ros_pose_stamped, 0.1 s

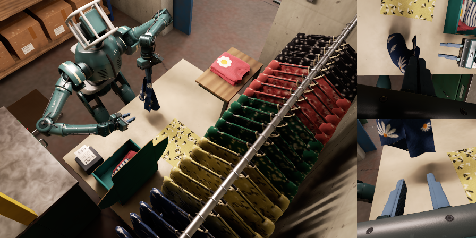R 416 -121 178, -1 90 -44, 100 1 1, 34. L 425 43 402, 20 -21 -96, -12 -97 19, 2. Base. Camera 1166 -603 1501, -34 42 -84, 75 66 3
right_pose: {position: {x: 0.4160, y: -0.1211, z: 0.1779}, orientation: {x: -0.595, y: -0.604, z: -0.376, w: 0.375}}
right_gripper: {position: 0.0343}
left_pose: {position: {x: 0.4253, y: 0.0429, z: 0.4019}, orientation: {x: 0.988, y: -0.051, z: 0.106, w: 0.101}}
left_gripper: {position: 0.0017}
base: {forward: 0.0000, left: 0.0000, turn_left: 0.000}

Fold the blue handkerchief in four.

right_pose: {position: {x: 0.4140, y: -0.1151, z: 0.1808}, orientation: {x: -0.593, y: -0.602, z: -0.378, w: 0.378}}
left_pose: {position: {x: 0.4252, y: 0.0428, z: 0.4019}, orientation: {x: 0.988, y: -0.052, z: 0.106, w: 0.101}}
left_gripper: {position: 0.0000}
